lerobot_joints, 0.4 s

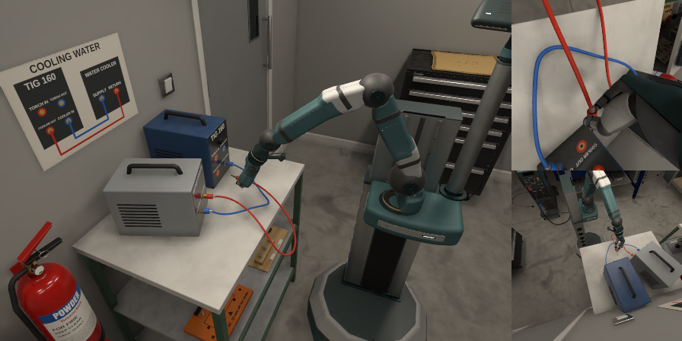R joints 76 21 107 19 -94, 164 -568 947, -47 -60 -65, 84 -8 -54, 4, tips 18 32 124, 16 58 125, 6 45 63. Torso joints 551. Base. Camera 1060 -107 1725, -74 -33 -59, -39 92 -3
{"j1.pos": 76.2, "j2.pos": 20.8, "j3.pos": 106.8, "j4.pos": 19.3, "j5.pos": -94.2, "grip.pos": 5, "thumb_x.pos": 17.9, "thumb_y.pos": 32.1, "thumb_z.pos": 123.5, "index_x.pos": 15.8, "index_y.pos": 58.4, "index_z.pos": 125.2, "middle_x.pos": 6.1, "middle_y.pos": 44.8, "middle_z.pos": 63.0, "t1.pos": 550.7, "forward.pos": 0.0, "left.pos": 0.0, "turn_left.pos": 0.0}

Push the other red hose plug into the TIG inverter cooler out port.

{"j1.pos": 80.7, "j2.pos": 25.8, "j3.pos": 107.5, "j4.pos": 9.9, "j5.pos": -113.0, "grip.pos": 0, "thumb_x.pos": 20.4, "thumb_y.pos": 67.1, "thumb_z.pos": 106.5, "index_x.pos": 23.1, "index_y.pos": 24.2, "index_z.pos": 106.4, "middle_x.pos": 6.1, "middle_y.pos": 44.3, "middle_z.pos": 63.2, "t1.pos": 550.7, "forward.pos": 0.0, "left.pos": 0.0, "turn_left.pos": 0.0}
